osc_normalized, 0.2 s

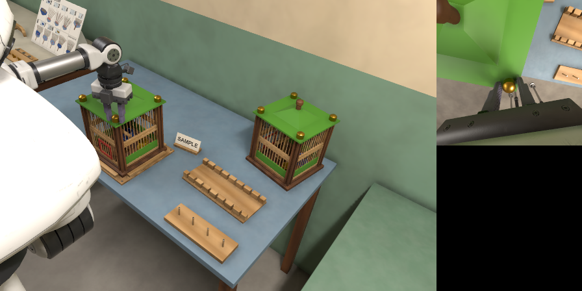R 625 354 251, -1 0 -100, 43 -90 0, 33. Base. Camera 100 -441 889, 63 46 -63, 63 -77 7

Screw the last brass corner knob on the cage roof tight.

[0.003, -0.001, -0.002, -0.003, 0.000, 0.652, 0.40, 0.000, 0.000, 0.000]
